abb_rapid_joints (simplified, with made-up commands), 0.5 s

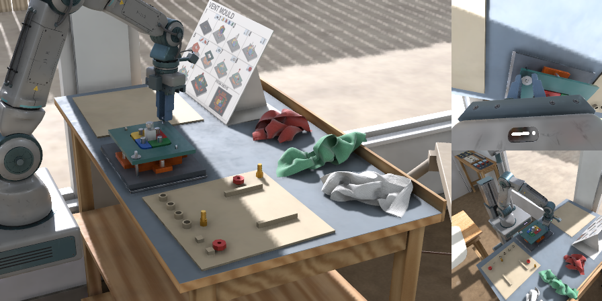R joints -4 17 16 107 -6 61 4, 479 133 943, -8 -3 -100, 33 -94 0, 21. Torso joints 428. Base. Camera -125 -1539 1674, 38 82 -43, 91 -43 0
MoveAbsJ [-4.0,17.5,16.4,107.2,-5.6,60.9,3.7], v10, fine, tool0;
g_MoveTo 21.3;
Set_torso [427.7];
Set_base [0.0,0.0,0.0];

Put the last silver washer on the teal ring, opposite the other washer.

MoveAbsJ [-4.2,18.4,16.3,108.1,-5.9,59.0,4.0], v30, fine, tool0;
g_MoveTo 0.0;
Set_base [-0.2,0.0,0.0];
